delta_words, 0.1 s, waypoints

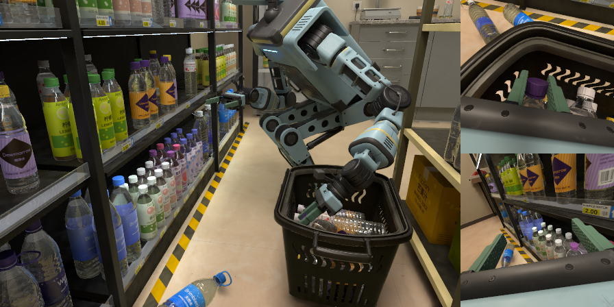R -61 303 1417, -71 4 -70, -70 -1 71, 110. L 213 543 855, -71 70 -2, 11 14 98, 31. Base. Camera 843, -1 35 94, 100 2 0

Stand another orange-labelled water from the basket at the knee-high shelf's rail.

R right 0 tipaway 0 L right 23 up 71 near 6 tipaway 4 ccw 1 tipleft 20 close 30 B500500500
